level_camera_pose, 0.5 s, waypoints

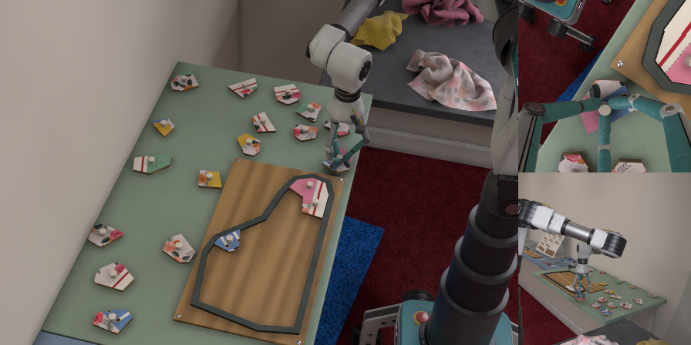R 204 1392 1344, 0 100 0, -98 0 19, 10, tips 0 -11 199, 10 6 199, -10 6 199. Base. Camera 1420, 0 73 68, 100 -1 0
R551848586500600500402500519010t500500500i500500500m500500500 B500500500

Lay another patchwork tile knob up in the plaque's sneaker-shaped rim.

R541836575500600500401500514000t500504499i494497498m506496498
